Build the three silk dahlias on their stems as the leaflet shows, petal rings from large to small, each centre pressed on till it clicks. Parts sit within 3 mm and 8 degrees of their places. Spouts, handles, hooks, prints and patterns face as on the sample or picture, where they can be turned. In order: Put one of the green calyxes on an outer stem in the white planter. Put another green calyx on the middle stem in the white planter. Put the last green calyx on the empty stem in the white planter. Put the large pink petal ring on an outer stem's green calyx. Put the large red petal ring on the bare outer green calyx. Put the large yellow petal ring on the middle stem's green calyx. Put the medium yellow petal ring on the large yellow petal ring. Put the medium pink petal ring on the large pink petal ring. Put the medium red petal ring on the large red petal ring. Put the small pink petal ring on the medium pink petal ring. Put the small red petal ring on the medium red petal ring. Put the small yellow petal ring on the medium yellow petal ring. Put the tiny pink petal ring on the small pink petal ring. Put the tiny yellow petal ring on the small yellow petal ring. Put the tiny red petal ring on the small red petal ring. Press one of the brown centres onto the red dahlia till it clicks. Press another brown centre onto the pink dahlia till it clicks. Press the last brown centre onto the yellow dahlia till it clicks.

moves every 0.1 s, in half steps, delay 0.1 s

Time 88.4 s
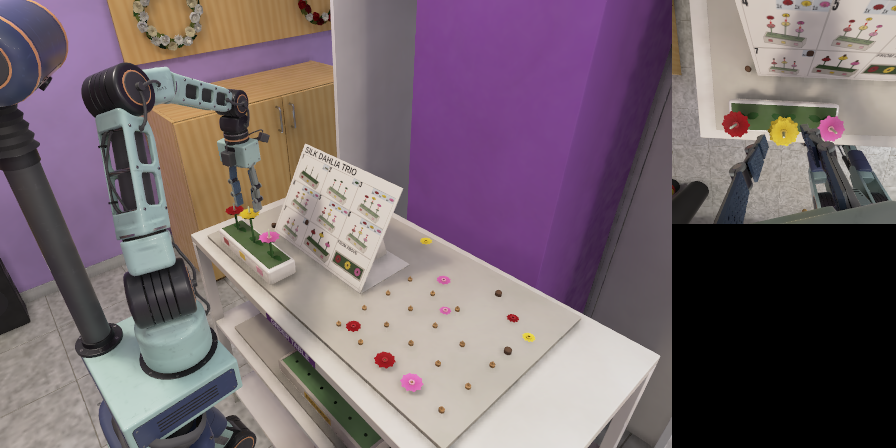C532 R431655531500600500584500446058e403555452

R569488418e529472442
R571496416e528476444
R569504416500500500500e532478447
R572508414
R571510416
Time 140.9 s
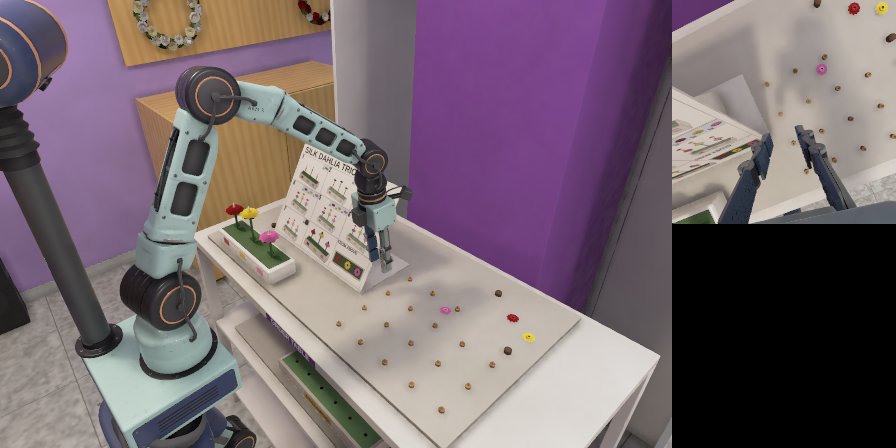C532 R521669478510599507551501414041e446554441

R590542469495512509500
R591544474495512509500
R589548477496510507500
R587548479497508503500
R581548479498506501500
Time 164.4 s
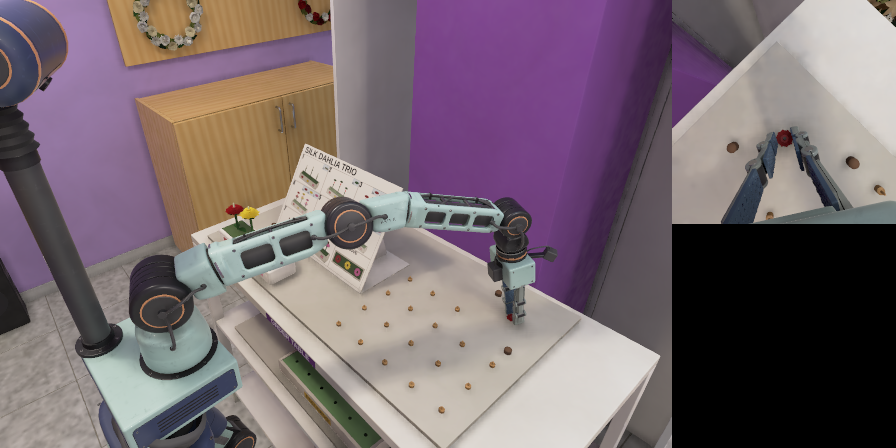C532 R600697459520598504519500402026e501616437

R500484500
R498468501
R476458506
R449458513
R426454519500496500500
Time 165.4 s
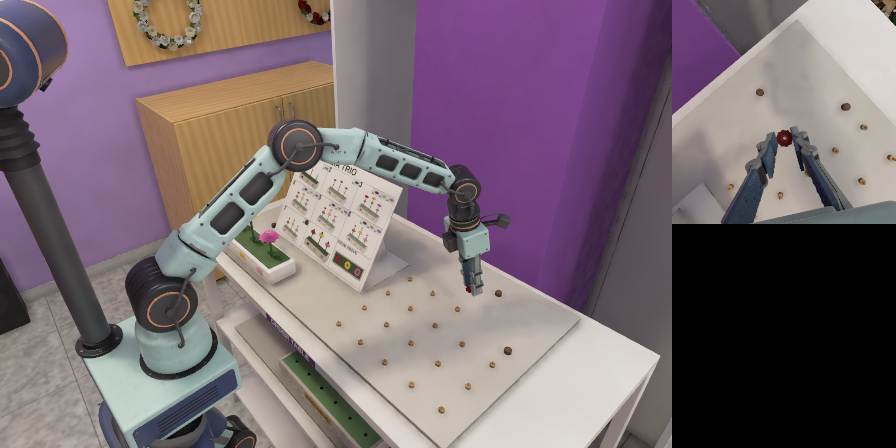C532 R575679465521597507525501403026e480579445

R401468526499488504500
R403468527499488502500
R405468529499486502500
R403470533499486504500
R403472535499486504500
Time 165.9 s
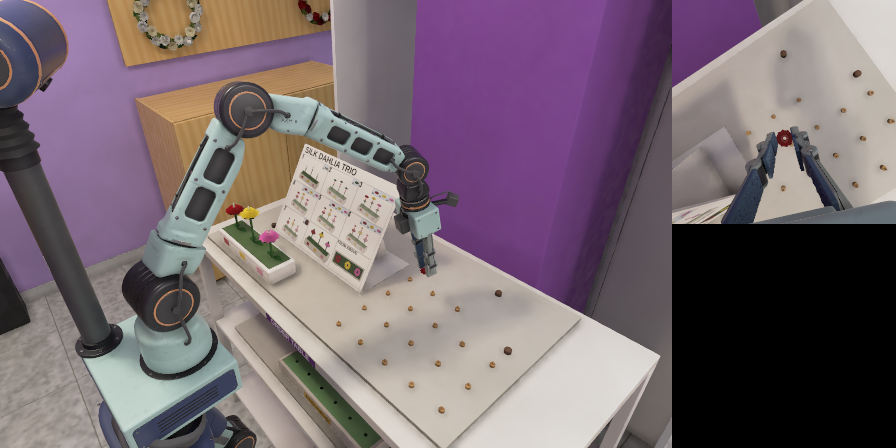C532 R546669473520598509538501408026e459561443

R402474539499486502500
R403476541499484502500
R407478544499484502500
R409480549499486502500
R411480552499486502500
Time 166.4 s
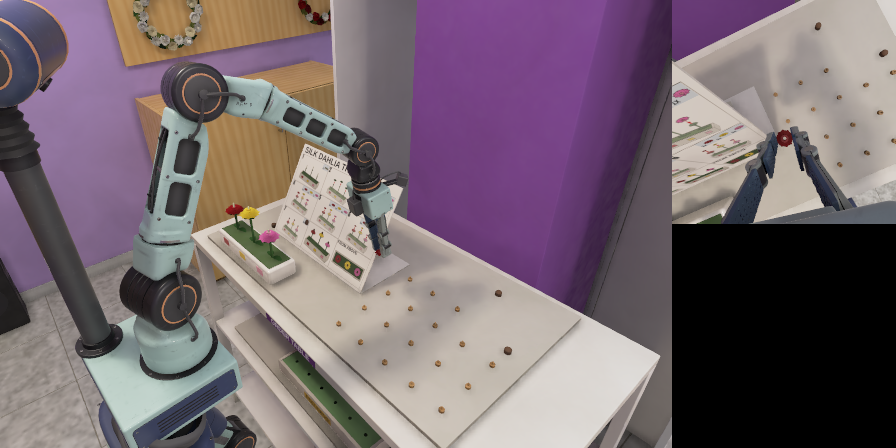C532 R519662484518598511551501414026e442551438

R412482554499484502500
R413484557499484502500
R412484561500486500500
R414484561500486500500
R414486561499484502500
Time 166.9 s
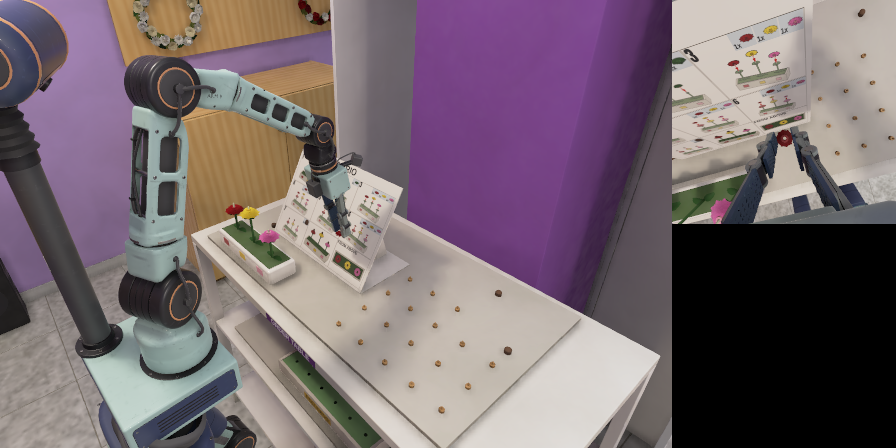C532 R494657500516598513562500422026e431548433

R416486562499484502500
R416488564500486500500
R414488563502486501500
R414490563502486501500
R412492561499486502500
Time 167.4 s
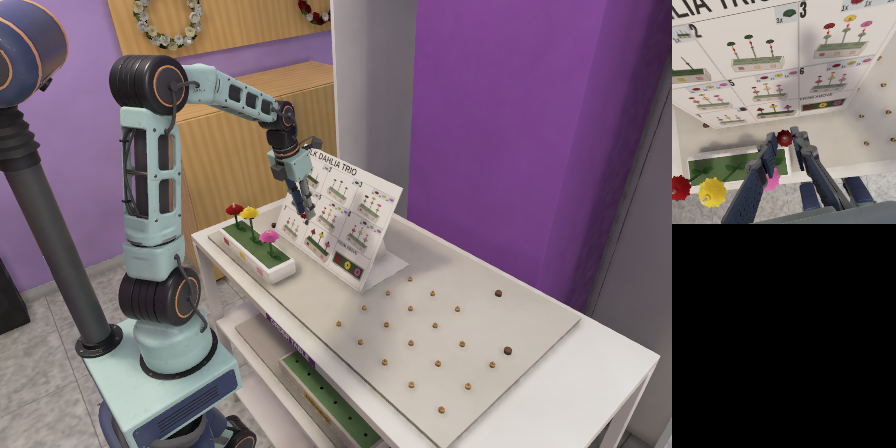C532 R473654515514598515572500430026e425547435

R412494561499486502500e478506525
R413496559502488501500
R410498556502488501500
R410498556500488500500
R410500556500490500500
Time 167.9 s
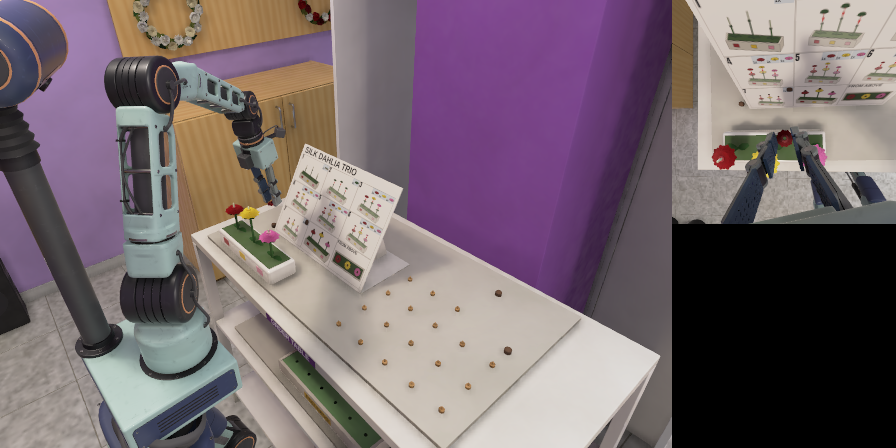C532 R446652533512598516581500441026e420549441

R408504555502490501500
R409508551502492501500
R413510550
R426512542
R444516528
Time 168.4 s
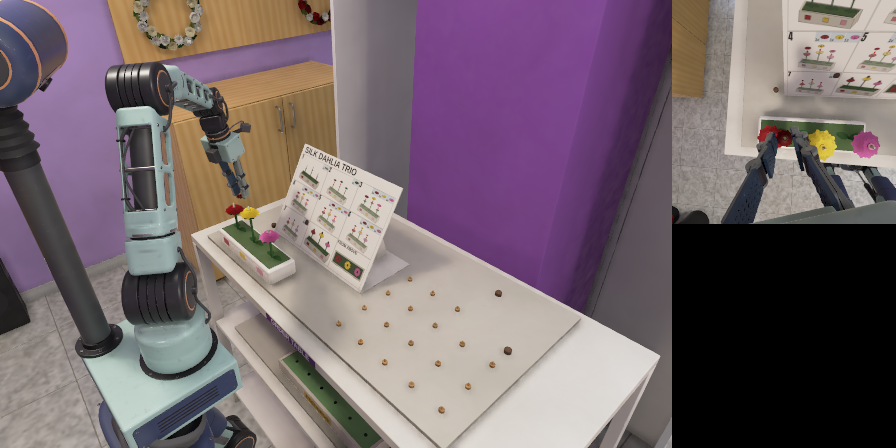C532 R421654547511598517584500446026e414554451

R468512516
hold
hold
hold
R500500500
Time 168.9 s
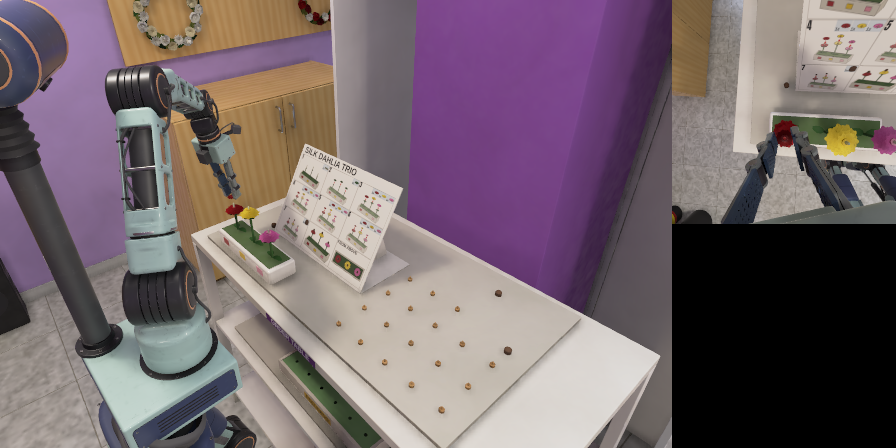C532 R415656550511598517584500446026e411556455

R500504500
R500514500
R500524500
R500526500
R500522500
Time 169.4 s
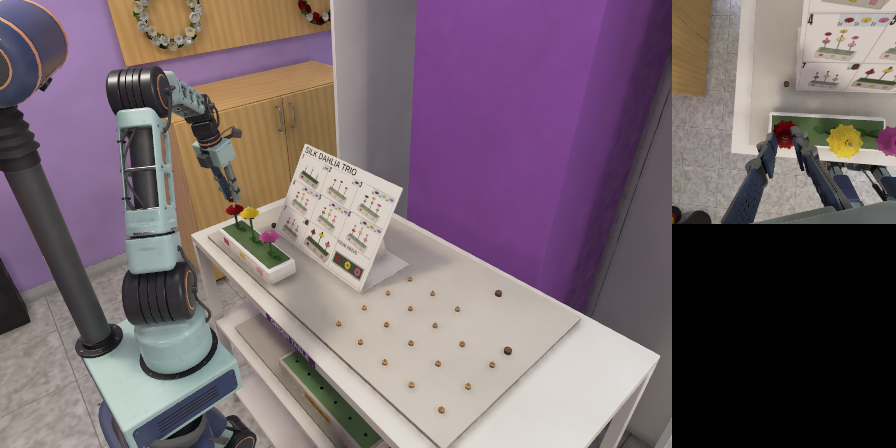C532 R415660550511598517584500446026e411556456

hold
hold
hold
hold
R500508500
R500514500500500500512
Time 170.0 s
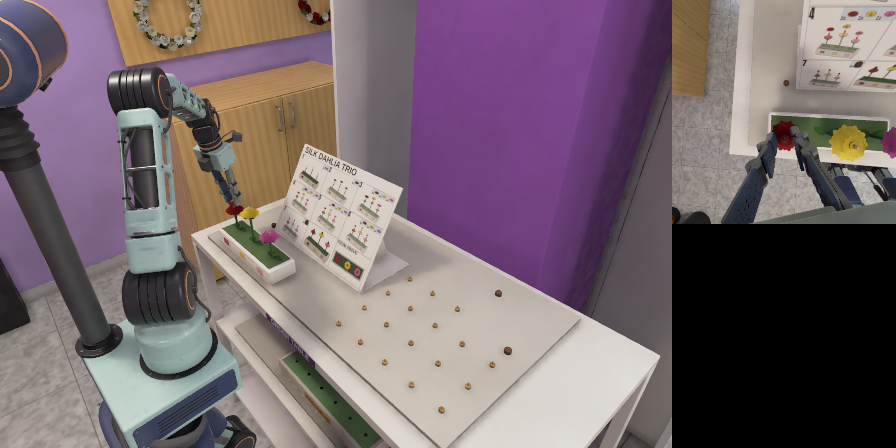C532 R415662550511598517584500446026e411557457

R500512500
hold
hold
R500496500
R500482500
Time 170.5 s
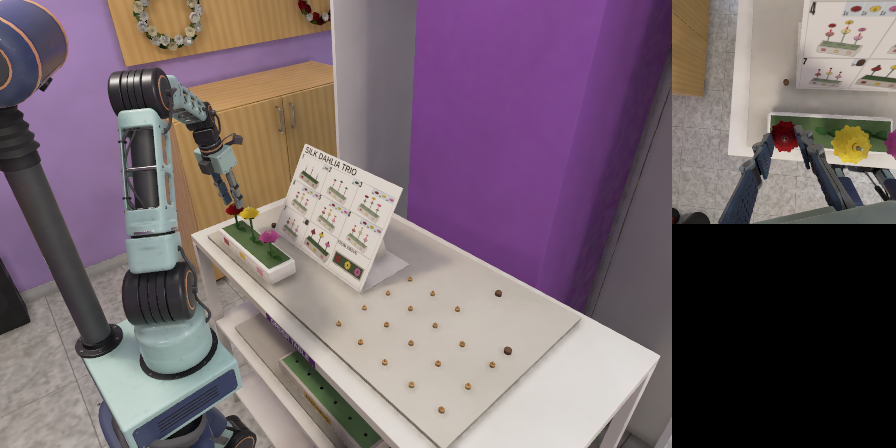C532 R415664550511598517584500446038e411557458

R501466502499498502494
R513460514498488501500
R528464527496478501500
R532484534495470503500
R532502534495464503500
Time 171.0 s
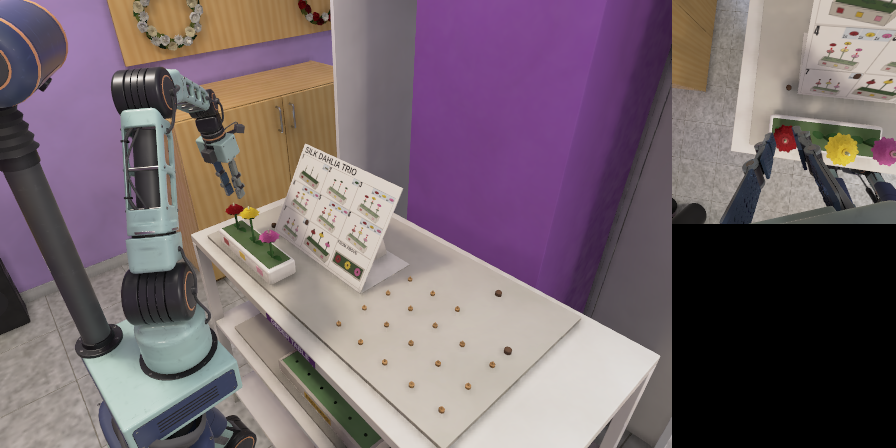C532 R418656553509598517588500453032e413557458

R529516531495462503500
R525524528495464503500
R523530523496464501500
R519534520494464500500
R516534517494464500500
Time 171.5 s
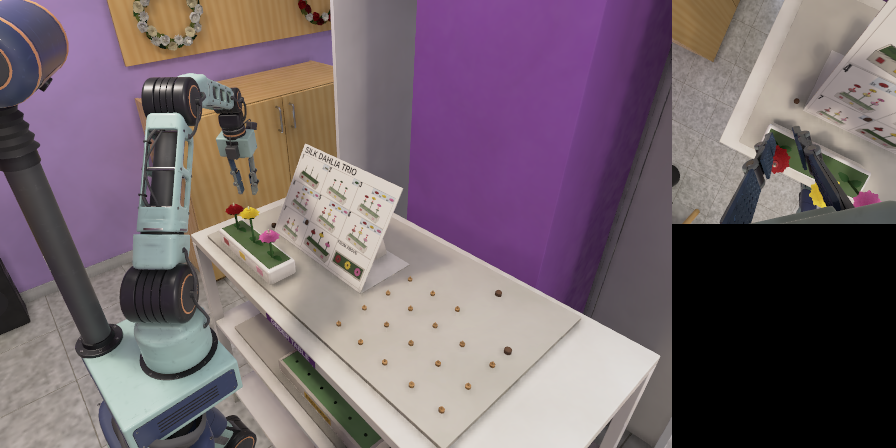C532 R426660561501599513599501487032e421564467

R514534516496464501500
R514534516496464499500
R514536516494464498500
R514538516494462498500
R517538515496464499500
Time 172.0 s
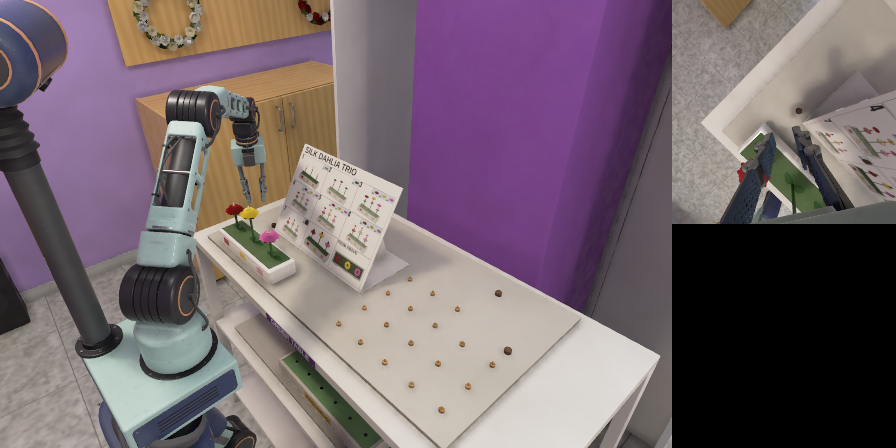C532 R430670566498600507598501521032e427574476

R515538513495464496500
R517540515495464496500
R520544516495464496500
R525546515497466497500
R525546515499476498500
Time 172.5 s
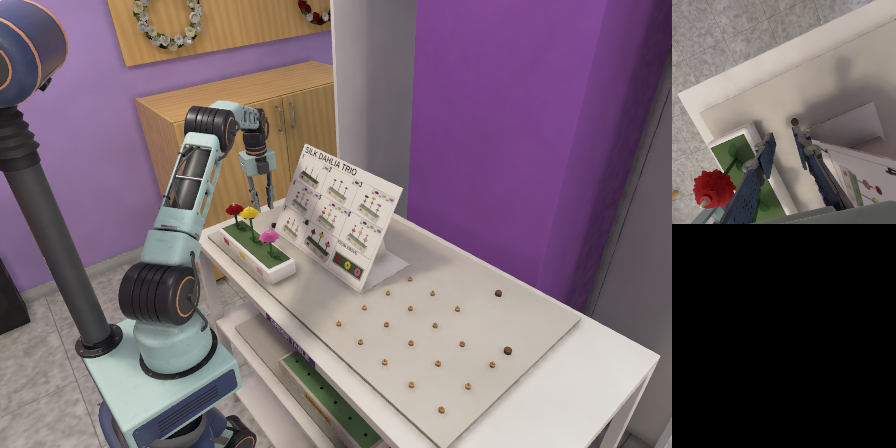C532 R434680569498600502586501551032e431586484

R523542515498486499500
R514524510
R505508504
hold
hold
